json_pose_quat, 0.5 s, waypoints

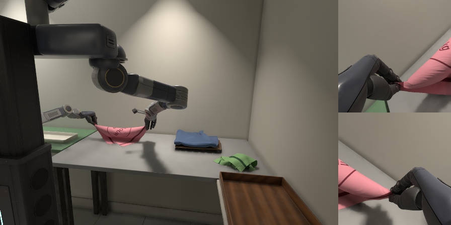R 653 -188 889, 27 20 -94, 94 17 30, 0, tips 15 46 124, 23 52 126, 6 53 127, -13 47 122, -28 48 109. L 652 190 895, 45 -18 -87, -81 32 -49, 0, tips 14 -42 124, 22 -49 125, 6 -48 126, -13 -47 122, -28 -49 109. Base. Camera -549 -515 1259, 97 14 -21, 15 -99 2
{"right": {"position": [0.653, -0.188, 0.889], "rotation": [0.040, 0.624, 0.763, 0.167], "gripper": 0.000, "thumb": [0.015, 0.046, 0.124], "index": [0.023, 0.052, 0.126], "middle": [0.006, 0.053, 0.127], "ring": [-0.013, 0.047, 0.122], "little": [-0.028, 0.048, 0.109]}, "left": {"position": [0.652, 0.190, 0.895], "rotation": [0.139, -0.544, 0.801, -0.209], "gripper": 0.000, "thumb": [0.014, -0.042, 0.124], "index": [0.022, -0.049, 0.125], "middle": [0.006, -0.048, 0.126], "ring": [-0.013, -0.047, 0.122], "little": [-0.028, -0.049, 0.109]}, "base": [0.000, 0.000, 0.000]}

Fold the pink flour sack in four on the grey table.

{"right": {"position": [0.690, -0.188, 0.855], "rotation": [0.052, 0.625, 0.762, 0.159], "gripper": 0.001, "thumb": [0.021, 0.082, 0.103], "index": [0.018, 0.028, 0.115], "middle": [0.005, 0.040, 0.119]}, "left": {"position": [0.688, 0.191, 0.862], "rotation": [0.138, -0.557, 0.795, -0.194], "thumb": [0.020, -0.078, 0.103], "index": [0.019, -0.028, 0.115], "middle": [0.005, -0.037, 0.119]}}
